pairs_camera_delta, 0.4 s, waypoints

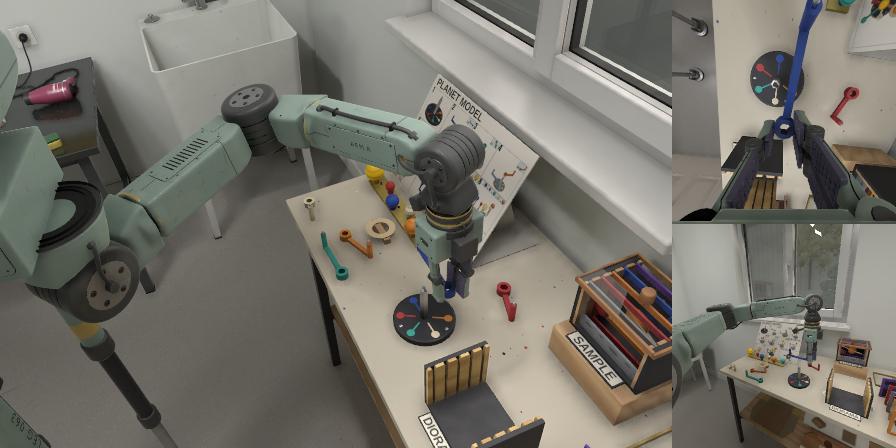R 177 98 867, 13 74 66, 88 -40 27, 23. Base. Camera 801, -11 -74 -66

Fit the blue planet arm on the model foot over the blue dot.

position x=-33 y=-10 z=+40 rotation rx=-0.3 ry=-1.6 rz=-0.8 grip=-8 | base forward=+0 left=+0 turn_left=+0.0
